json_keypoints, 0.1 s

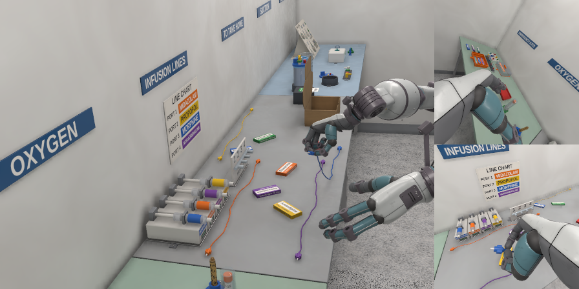R 677 -341 229, 39 46 -80, 68 -73 -9, 0, tips 24 46 133, 28 66 136, 9 55 83. L 638 267 380, 75 -49 -44, -46 -87 18, 119, tips 21 13 152, 30 -130 154, 6 -130 154. Base. Camera 734 1191 907, 16 -91 -38, -99 -14 -7
{"right": {"points": [630.4, -396.4, 324.0, 670.4, -333.4, 229.5, 683.9, -348.0, 227.6], "thumb": [23.8, 46.4, 133.2], "index": [28.0, 66.3, 135.7], "middle": [8.7, 54.7, 82.8]}, "left": {"points": [547.8, 326.3, 433.3, 605.8, 206.9, 393.1, 670.0, 327.5, 367.7], "thumb": [21.4, 13.5, 151.9], "index": [29.9, -129.6, 153.6], "middle": [5.8, -130.1, 154.5]}, "base": [0.0, 0.0, 0.000]}

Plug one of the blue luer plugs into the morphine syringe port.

{"right": {"points": [646.4, -366.3, 367.4, 690.4, -301.9, 275.6, 701.8, -318.0, 272.0], "thumb": [24.5, 50.1, 131.4], "index": [28.6, 62.5, 133.8], "middle": [8.7, 54.7, 83.6]}, "left": {"points": [548.1, 326.8, 433.1, 605.9, 207.3, 392.9, 670.2, 327.9, 367.4]}, "base": [0.0, -0.2, 0.000]}
